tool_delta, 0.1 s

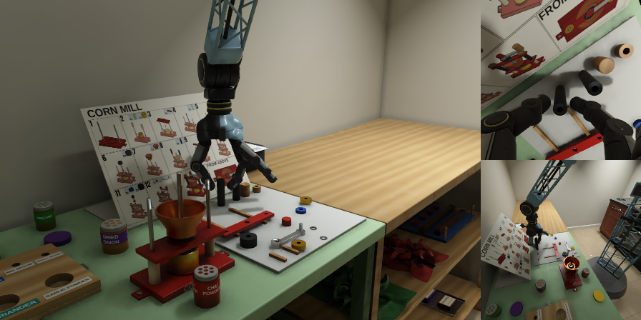R -52 359 1037, 0 100 0, 99 0 15, 29, tips 0 -28 176, 30 125 157, 0 24 178, -30 125 157. Camera 431, 0 28 96, 100 1 0

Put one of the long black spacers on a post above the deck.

R500500500500500500491t500505500i500500500m500495500r500501500
